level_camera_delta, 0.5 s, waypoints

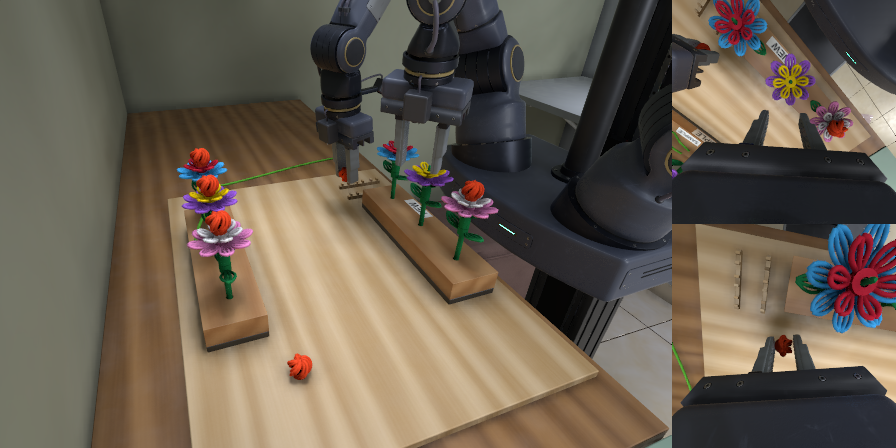R 28 334 726, 10 99 7, 59 0 -81, 26. L 127 242 575, 4 99 10, 88 1 -47, 43. Base. Camera 432, 1 53 85, 100 -2 0

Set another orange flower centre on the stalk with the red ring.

R539411503500500500499 L432551398496547504500 B500500500
